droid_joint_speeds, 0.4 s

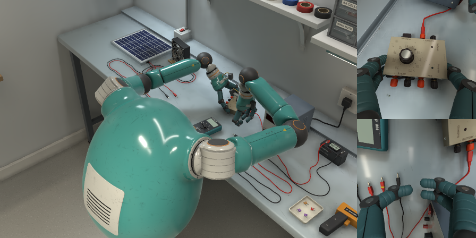R joints 88 35 -59 94 -103 99 -105, 484 -31 50, 3 2 -100, 100 -3 3, 12, tips 0 -15 129, 12 14 130, -12 14 130. L joints 62 41 -27 79 -95 75 -138, 591 101 22, 14 -66 -74, -98 -20 -1, 103, tips 0 60 146, 12 -60 147, -12 -60 147. Torso joints 451. Base. Camera -608 -735 1147, 54 54 -65, 70 -72 -1

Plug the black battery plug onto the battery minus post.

[-0.08, 0.08, -0.09, 0.14, 0.21, -0.03, 0.25, 0.90, 0.000, 0.000, 0.000, 0.000, 0.000, 0.000, 0.000, 0.000, 0.000, 0.00, 0.00, 0.00, 0.00, 0.00, 0.00, 0.00, 0.30, 0.000, 0.000, 0.000, 0.000, 0.000, 0.000, 0.000, 0.000, 0.000, 0.000, 0.000, 0.000, 0.000]
